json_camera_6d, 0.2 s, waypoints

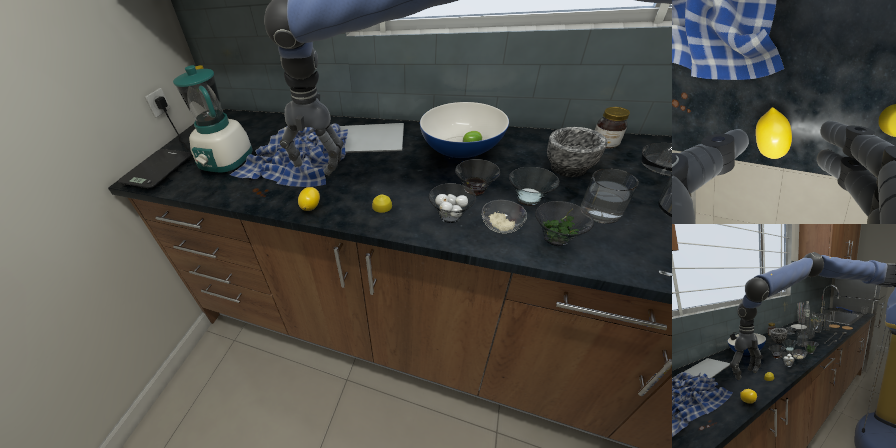R -59 -163 963, 7 71 70, 94 18 -27, 68, tips 0 -46 177, 15 44 178, -15 44 178. Camera 641, -14 -74 -66
{"arm": {"position": [-0.059, -0.163, 0.963], "rotation": [0.320, -0.685, 0.655, 0.945, 0.179, -0.274], "gripper": 0.068, "thumb": [0.000, -0.046, 0.177], "index": [0.015, 0.044, 0.178], "middle": [-0.015, 0.044, 0.178]}}

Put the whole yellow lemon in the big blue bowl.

{"arm": {"position": [-0.090, -0.151, 0.959], "rotation": [0.275, -0.697, 0.663, 0.960, 0.155, -0.234], "gripper": 0.068, "thumb": [0.000, -0.046, 0.177], "index": [0.015, 0.045, 0.178], "middle": [-0.015, 0.045, 0.178]}}
